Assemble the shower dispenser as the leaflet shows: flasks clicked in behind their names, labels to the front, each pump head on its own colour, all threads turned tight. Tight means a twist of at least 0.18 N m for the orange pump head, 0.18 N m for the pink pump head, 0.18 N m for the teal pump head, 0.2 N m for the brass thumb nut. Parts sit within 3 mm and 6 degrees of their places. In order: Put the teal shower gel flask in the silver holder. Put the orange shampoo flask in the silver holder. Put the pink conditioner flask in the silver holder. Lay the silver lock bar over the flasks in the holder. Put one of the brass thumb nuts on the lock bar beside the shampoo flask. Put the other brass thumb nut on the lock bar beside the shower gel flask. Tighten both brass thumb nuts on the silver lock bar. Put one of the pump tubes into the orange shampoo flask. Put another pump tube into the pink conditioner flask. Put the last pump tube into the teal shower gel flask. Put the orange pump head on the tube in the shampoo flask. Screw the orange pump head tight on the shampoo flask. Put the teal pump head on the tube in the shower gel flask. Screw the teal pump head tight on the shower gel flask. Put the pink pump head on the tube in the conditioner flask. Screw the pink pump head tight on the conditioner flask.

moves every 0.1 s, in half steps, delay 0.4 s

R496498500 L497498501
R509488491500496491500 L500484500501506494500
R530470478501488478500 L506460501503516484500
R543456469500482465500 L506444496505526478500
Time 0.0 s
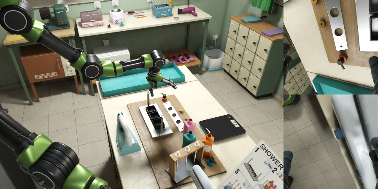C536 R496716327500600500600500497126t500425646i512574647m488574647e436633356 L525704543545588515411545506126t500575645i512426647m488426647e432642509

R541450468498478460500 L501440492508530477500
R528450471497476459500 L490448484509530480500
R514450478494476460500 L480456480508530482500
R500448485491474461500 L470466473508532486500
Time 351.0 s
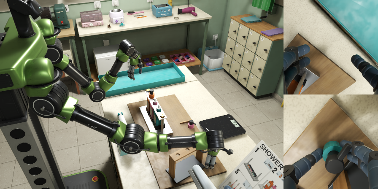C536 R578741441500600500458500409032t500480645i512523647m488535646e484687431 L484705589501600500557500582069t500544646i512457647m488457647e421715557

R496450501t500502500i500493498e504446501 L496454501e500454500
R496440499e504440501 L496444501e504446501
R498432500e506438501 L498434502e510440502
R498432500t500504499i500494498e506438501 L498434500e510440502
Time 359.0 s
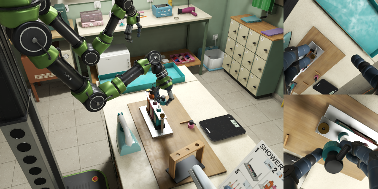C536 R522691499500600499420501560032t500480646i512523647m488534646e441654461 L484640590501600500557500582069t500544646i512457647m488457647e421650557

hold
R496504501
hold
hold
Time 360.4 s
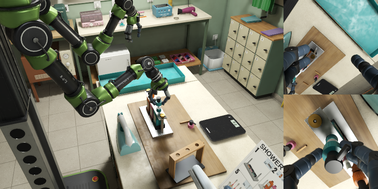C536 R518696504501600500403501524032t500480646i512523647m488534646e433657457 L484640590501600500557500582069t500544646i512457647m488457647e421650557

R501506496
R501510496
R498510498
R498512498
R498512498
R498512498
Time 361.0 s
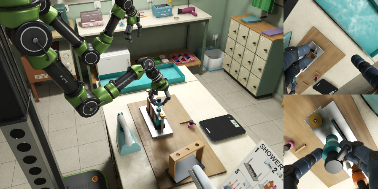C536 R518697504500600501402499522032t500480646i512523647m488534646e433657456 L484640590501600500557500582069t500544646i512457647m488457647e421650557

R498512500
R496512499
R496512499
R497510497
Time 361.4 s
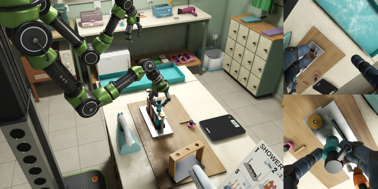C536 R518699504499600501402499522032t500480646i512523647m488534646e433658456 L484640590501600500557500582069t500544646i512457647m488457647e421650557

R498510498
R498510498
R498512500
R498512500
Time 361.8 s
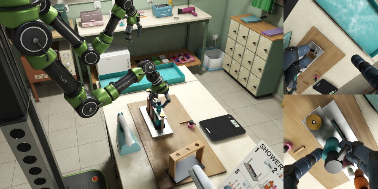C536 R518701504499600501402499522032t500480646i512523647m488534646e433658456 L484640590501600500557500582069t500544646i512457647m488457647e421650557

R498510500
R498498500
hold
hold
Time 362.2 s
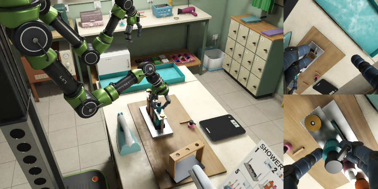C536 R518703504499600501402499522032t500480646i512523647m488534646e432658456 L484640590501600500557500582069t500544646i512457647m488457647e421650557

hold
hold
hold
Rt500503499i500495499
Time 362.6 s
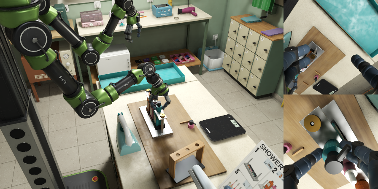C536 R518703504499600501402499522031t500480646i512523646m488534646e432658456 L484640590501600500557500582069t500544646i512457647m488457647e421650557

Rt500501500i500498500
Rt500499500i500501500m500501500
Rt500498500i500502500m500502500
Rt500497500i500503500m500504500
Rt500496500i500504500m500505500
Rt500485500i500510500m500510500
Rt500479500i500516500m500516500
Rm500511500
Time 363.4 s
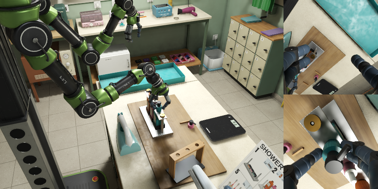C536 R518703504499600501402499522035t500478646i512525647m488535646e432658456 L484640590501600500557500582069t500544646i512457647m488457647e421650557

Rm500504500
R497498497m500498500
R477484484m500495500
R450468468498500500500m500494500
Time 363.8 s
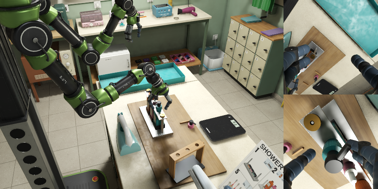C536 R518703504499600501402499522063t500462646i512537647m488547647e432658456 L484640590501600500557500582069t500544646i512457647m488457647e421650557

R431460468
R424462481
R430474502
R438488521
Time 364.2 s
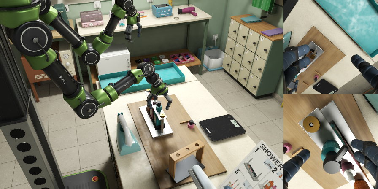C536 R516702503499600501402499522071t500456646i512542647m488546647e432658455 L484640590501600500557500582069t500544646i512457647m488457647e421650557

R454496539
R470500551
R491500557t500502500
R512498556
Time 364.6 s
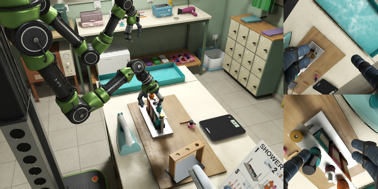C536 R505697500500600501402500522070t500456646i512542647m488543647e423661450 L484640589501600500557500582069t500544646i512457647m488457647e421650557

R533498544
R549498530t500501499
R556500505
R557500484t500499500
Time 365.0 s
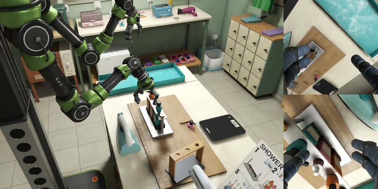C536 R500697509500600500403500522070t500456646i512542647m488543647e423661452 L484640590501600500557500582069t500544646i512457647m488457647e421650557

R546500461
R529500447t500497500
R506500440500500498500t500497500
R485500439t500497500
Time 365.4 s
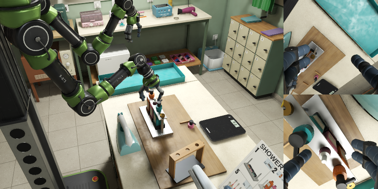C536 R508697513499600500402499522067t500459645i512542647m488543647e429658458 L484640590501600500557500582069t500544646i512457647m488457647e421650557

R462500450
R448500466
R441500489
R442500511
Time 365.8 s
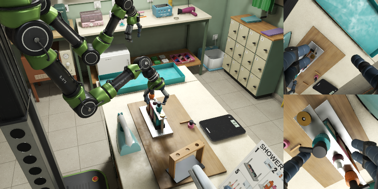C536 R513697505500600500402500522069t500456645i512542647m488543647e431658456 L484640590501600500557500582069t500544646i512457647m488457647e421650557

R452500532t500502500
R465500547
R487498557t500503500
R507498557t500504500
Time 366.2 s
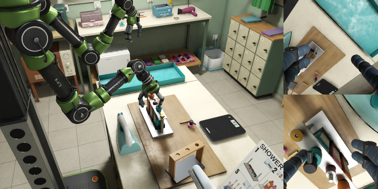C536 R505697500500600500402500522072t500453645i512542647m488543647e424661450 L484640590501600500557500582069t500544646i512457647m488457647e421650557

R530498548
R546500533
R555500511
R558500489
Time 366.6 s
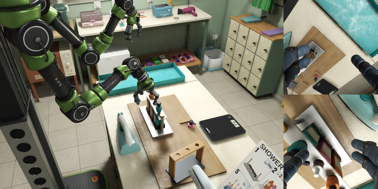C536 R500697508500600500403500522071t500455645i512542647m488543647e422661452 L484640589501600500557500582069t500544646i512457647m488457647e421650557

R547500466t500498500
R532500450
R511498441
R490498438t500497501
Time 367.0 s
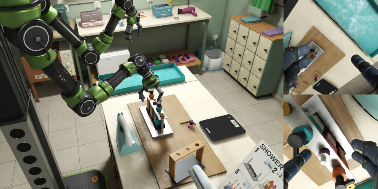C536 R508697513500600500402500522067t500458645i512542647m488543647e429658458 L484640590501600500557500582069t500544646i512457647m488457647e421650557

R469500448
R452500460
R442500483
R439500505
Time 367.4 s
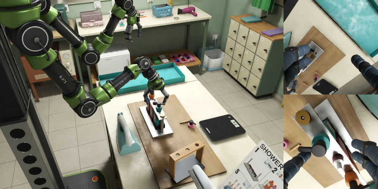C536 R513697506500600500402500522068t500457645i512542647m488543647e431658456 L484640590501600500557500582069t500544646i512457647m488457647e421650557

R449500527t500502499
R461500546
R481500555t500503499
R503500560
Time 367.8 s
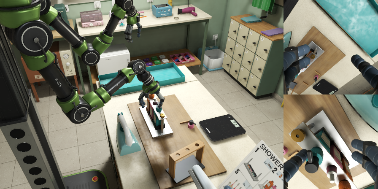C536 R506698500500600500402500522072t500454646i512542647m488543647e424661451 L484640590501600500557500582069t500544646i512457647m488457647e421650557

R525500551t500502500
R542498538
R554498516
R559498495
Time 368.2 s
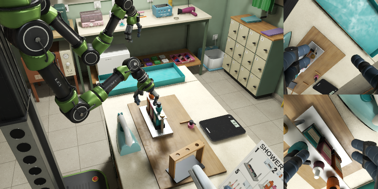C536 R500698507500600500402500522070t500455645i512542647m488543647e422661451 L484640589501600500557500582069t500544646i512457647m488457647e421650557

R550500470
R537500453
R515500442t500498500
R496500437
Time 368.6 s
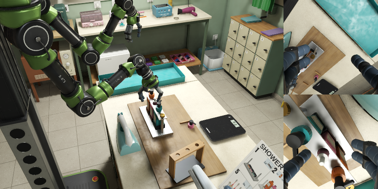C536 R507698514500600500402500522068t500458645i512542647m488543647e428658458 L484640590501600500557500582069t500544646i512457647m488457647e421650557

R476500445
R465498457t500498500
R461500473
R466500486
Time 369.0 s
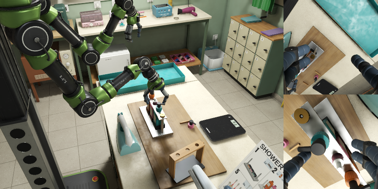C536 R513698507500600500402500522068t500457645i512542647m488543647e431658457 L484640590501600500557500582069t500544646i512457647m488457647e421650557

R477500495
hold
Rt500502500
hold
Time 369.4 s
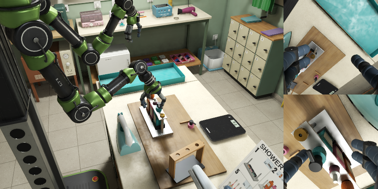C536 R508698500500600500402500522071t500454645i512542647m488543647e425660451 L484640590501600500557500582069t500544646i512457647m488457647e421650557

Rt500503501
hold
R503498497500494500500
R514498493500480500500t500503500
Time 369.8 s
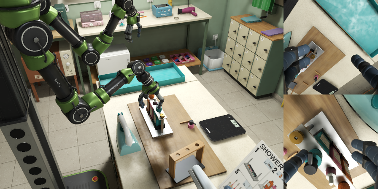C536 R506698500500600500402500522072t500454645i512542647m488543647e423661450 L484640590501600500557500582069t500544646i512457647m488457647e421650557

R527500492500466500500
R534506494500458500500t500501499
R539514499500454500500t500499500
R539522507500452498500
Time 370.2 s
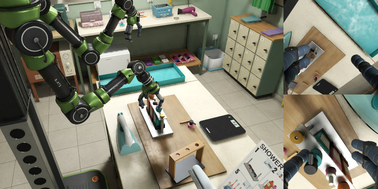C536 R507698500500600500402500520070t500456646i512542647m488543647e423661450 L484640590501600500557500582069t500544646i512457647m488457647e421650557

R537528517500452498500
R528530529500452498500t500499500
R519526533502460498500
R509516523502474498500
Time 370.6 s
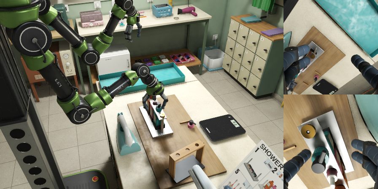C536 R513700499499600500400499496069t500457646i512542647m488543647e425661450 L484640590501600500557500582069t500544646i512457647m488457647e421650557

hold
R500502502
hold
R498500498500500500500
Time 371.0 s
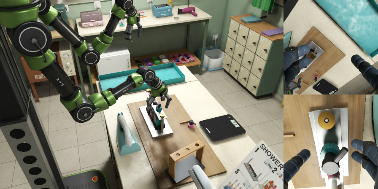C536 R518705504500600500405500470070t500456646i512542647m488543647e429660451 L484640590501600500557500582069t500544646i512457647m488457647e421650557

R498498498t500502500i500498500m500497500
Rt500505500i500495500m500495500
R496496499m500495500
Rt500505500i500495500m500495500
Rt500505500i500495500m500495500
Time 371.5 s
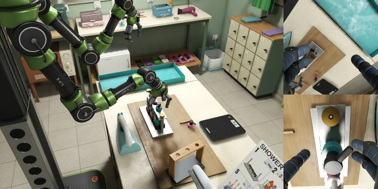C536 R518706504500600500406500467070t500456646i512542647m488543647e429660451 L484640590501600500557500582069t500544646i512457647m488457647e421650557

Rt500505500i500495500m500495500
R498498498t500505500i500495500m500495500
Rt500505500i500495500m500495500
Rt500506500i500495500m500495500
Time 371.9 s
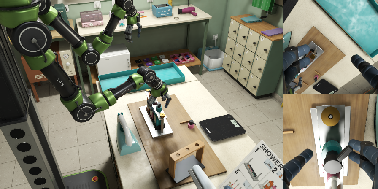C536 R518705504500600500406500467059t500461646i512537647m488537647e429660451 L484640590501600500557500582069t500544646i512457647m488457647e421650557

Rt500506500i500495500m500495500
Rt500506500i500495500m500495500
Rt500506500i500495500m500495500
Rt500506500i500495500m500495500
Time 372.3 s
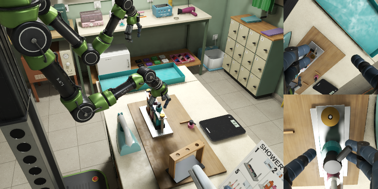C536 R518705504500600500406500467047t500467646i512532647m488532647e429660451 L484640590501600500557500582069t500544646i512457647m488457647e421650557

Rt500506500i500495500m500495500
Rt500506500i500495500m500495500
Rt500506500i500494500m500495500
Rt500503499i500498500m500498500
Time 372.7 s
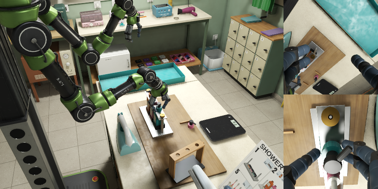C536 R518705504500600500406500467034t500475646i512526647m488526647e429660451 L484640590501600500557500582069t500544646i512457647m488457647e421650557

Rt500510496i500493498m500493498
Rt500517492i500487495m500487495
Rt500520491i500484494m500485494
hold
Rt500519492m500485495
hold
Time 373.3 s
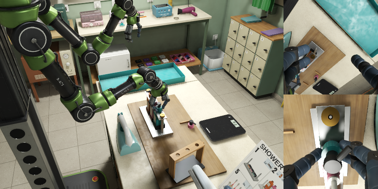C536 R518705504500600500406500467026t500479646i512522647m488522647e429660451 L484640590501600500557500582069t500544646i512457647m488457647e421650557

hold
hold
R496496499
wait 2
R497498497500504500500
R497502497500514500500
R497506497500526500500
R497510497500532500500
R497514497500536500500
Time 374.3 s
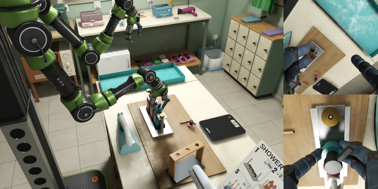C536 R518705504500600500406500467024t500480645i512521647m488521646e429660451 L484640590500600500557500582069t500544646i512457647m488457647e421650557

R497514497500536500500
R497512497500536500500
R497510497500536500500
R497510497500536502500
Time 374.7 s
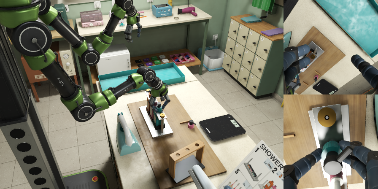C536 R518706504500600500402500478024t500480645i512521646m488521646e429659452 L484640590501600500557500582069t500544646i512457647m488457647e421650557

R497510497498536502500
R496512499498536500500
R496510499498536500500
R497510497500536500500
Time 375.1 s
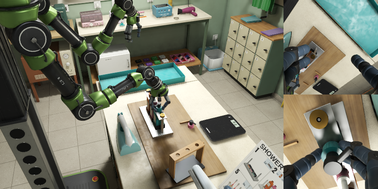C536 R518706504500600501400500499024t500480645i512521646m488521646e430659453 L484640590501600500557500582069t500544646i512457647m488457647e421650557

R497510497500536500500
R496510499500536500500
R496510499500536500500
R496510499500536502500
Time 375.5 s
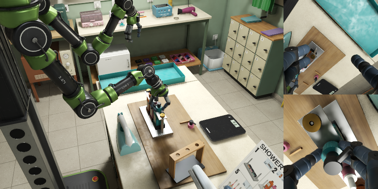C536 R518706504500600500402500520024t500481645i512521646m488521646e432658456 L484640590501600500557500582069t500544646i512457647m488457647e421650557

R496510499500536502500
R496510499500534500500
R496510499498528500500
R496510499498520500500
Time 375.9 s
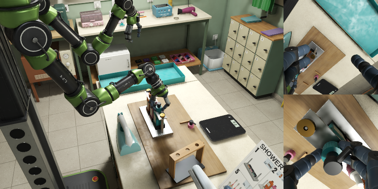C536 R518706504500600500408500539024t500481645i512521646m488521646e434657458 L484640590501600500557500582069t500544646i512457647m488457647e421650557

R500500500500496500500
hold
hold
R498500500
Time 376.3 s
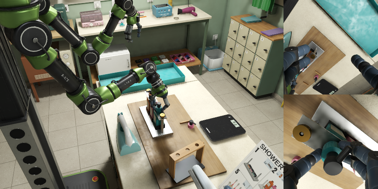C536 R518706504500600500417500556024t500480645i512521646m488521646e436656460 L484640589501600500557500582069t500544646i512457647m488457647e421650557

hold
Rt500523490i500481493m500481493
Rt500529485i500475490m500476490
Rt500530485m500475490
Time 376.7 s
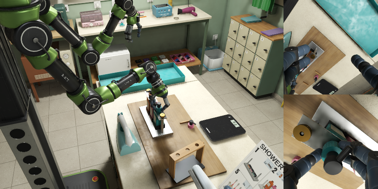C536 R518706504500600500416500554024t500481645i512521646m488521646e435656459 L484640590501600500557500582069t500544646i512457647m488457647e421650557

R498498500t500530485i500474490
hold
R498496500
R498498500
R498500500
R498504500
R498506500
R498510500
R498512500
R498514500
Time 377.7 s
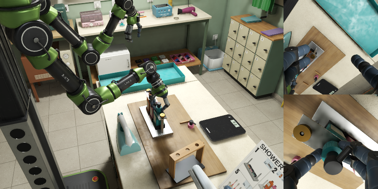C536 R518706504500600500416500554023t500481644i512521646m488521646e435656459 L484640590501600500557500582069t500544646i512457647m488457647e421650557

R498518500
R498520500
hold
Rt500531484i500475490
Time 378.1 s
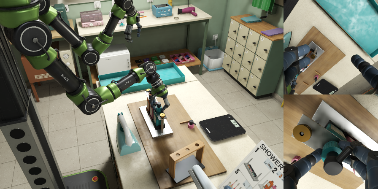C536 R518706504500600500416500554023t500481644i512521646m488521646e435656459 L484640589501600500557500582069t500544646i512457647m488457647e421650557

hold
hold
R498512500
R498508500
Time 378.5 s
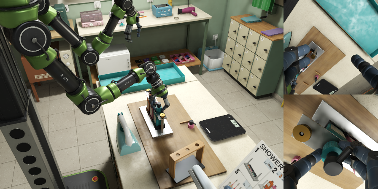C536 R518706504501600501416500554023t500481644i512521646m488521646e435656459 L484640589501600500557500582069t500544646i512457647m488457647e421650557

R498506500
hold
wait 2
R498500500500500500500
hold
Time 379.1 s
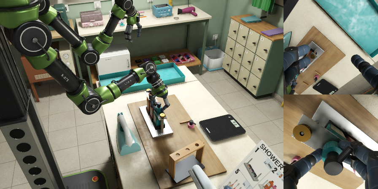C536 R518706504500600501416500554023t500481644i512521646m488521646e436656459 L484640589501600500557500582069t500544646i512457647m488457647e421650557

hold
R498500500
R498498500500500500500
hold
hold
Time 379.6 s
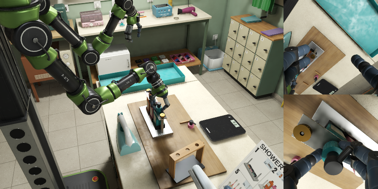C536 R518706504500600501416500554023t500481644i512521646m488521646e435656459 L484640590501600500557500582069t500544646i512457647m488457647e421650557

hold
Rt500522490i500482494m500482494
Rt500507498i500494499m500495499
Rt500499500i500501500m500501500
Rt500498500i500502500m500502500
Rt500497500i500503500m500503500
Rt500495500i500504500m500504500
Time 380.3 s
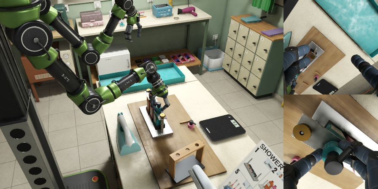C536 R518706504500600501416499554025t500480645i512522647m488522646e435656459 L484640590501600500557500582069t500544646i512457647m488457647e421650557

Rt500485501i500513500m500513500
Rt500479501i500518500m500518500
hold
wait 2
Ri500501500
